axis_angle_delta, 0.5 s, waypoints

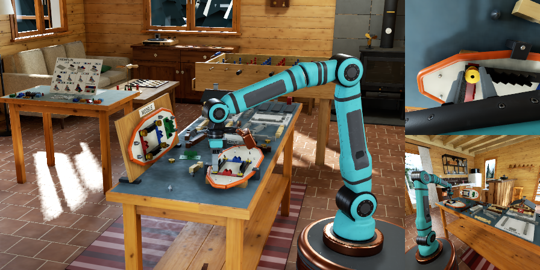R 703 97 66, 1 0 -100, -6 -100 0, 25. Base. Camera 965 1904 735, -11 -95 -28, -99 12 0

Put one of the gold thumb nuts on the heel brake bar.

position: 0.0 -0.1 -0.1; rotation: 0.00 0.01 -1.00 45.3; gripper: 0.0
base: 0.0 0.0 0.0
